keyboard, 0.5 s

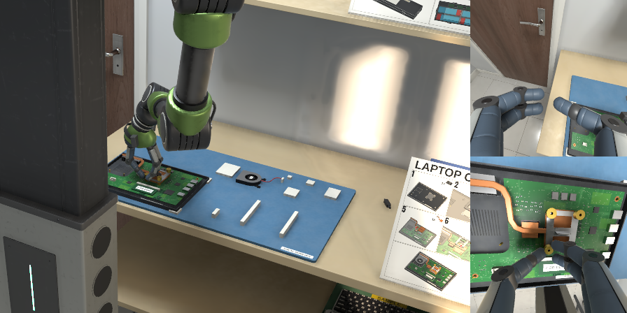R -184 959 1655, 15 99 -4, 95 -15 -26, 8, tips 0 -13 146, 12 13 147, -12 12 146. L -411 702 1785, 16 68 71, 97 2 -24, 12, tips 0 15 129, 12 -14 130, -12 -14 131. Base. Camera 1854, 3 47 88, 100 -7 0

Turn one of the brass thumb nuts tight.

R> a1 e7 x1 thumb 0 -3 0 index 0 4 0 middle 0 -3 0
